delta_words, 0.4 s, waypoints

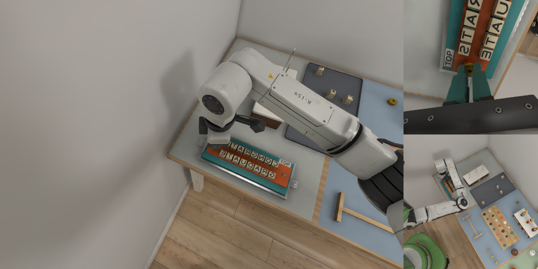R 39 497 216, 0 100 0, -2 0 -100, 12. Base. Head 11 64. Camera 1351, 0 90 43, 100 0 0

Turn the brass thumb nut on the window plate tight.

R right 2 up 1 away 1 tipaway 0 B500500500 E501500
